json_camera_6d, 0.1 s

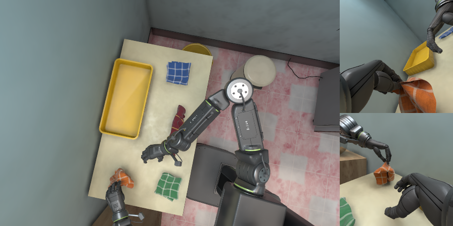R -80 222 873, -15 56 81, -98 -2 -17, 50, tips 13 8 105, 18 71 106, 4 70 105, -11 71 102, -23 73 92. L -228 317 838, -19 -41 89, 33 83 45, 0, tips 11 -37 105, 19 -43 106, 4 -41 106, -11 -39 102, -23 -40 91. Base. Camera 995, 0 -8 -100
{"right": {"position": [-0.080, 0.222, 0.873], "rotation": [0.085, 0.825, -0.558, -0.985, -0.016, -0.174], "gripper": 0.050, "thumb": [0.013, 0.008, 0.105], "index": [0.018, 0.071, 0.106], "middle": [0.004, 0.070, 0.105], "ring": [-0.011, 0.071, 0.102], "little": [-0.023, 0.073, 0.092]}, "left": {"position": [-0.228, 0.317, 0.838], "rotation": [0.925, -0.378, 0.028, 0.326, 0.832, 0.449], "gripper": 0.000, "thumb": [0.011, -0.037, 0.105], "index": [0.019, -0.043, 0.106], "middle": [0.004, -0.041, 0.106], "ring": [-0.011, -0.039, 0.102], "little": [-0.023, -0.040, 0.091]}, "base": [0.000, 0.000, 0.000]}

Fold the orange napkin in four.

{"right": {"position": [-0.080, 0.222, 0.873], "rotation": [0.085, 0.825, -0.558, -0.985, -0.016, -0.174], "gripper": 0.050, "thumb": [0.013, 0.008, 0.104], "index": [0.018, 0.071, 0.106], "middle": [0.004, 0.071, 0.105], "ring": [-0.011, 0.071, 0.102], "little": [-0.023, 0.072, 0.092]}, "left": {"position": [-0.227, 0.317, 0.827], "rotation": [0.908, -0.418, 0.034, 0.361, 0.821, 0.442], "gripper": 0.000, "thumb": [0.017, -0.068, 0.088], "index": [0.015, -0.024, 0.096], "middle": [0.004, -0.032, 0.101], "ring": [-0.011, -0.039, 0.102], "little": [-0.023, -0.041, 0.092]}, "base": [0.000, 0.000, 0.000]}
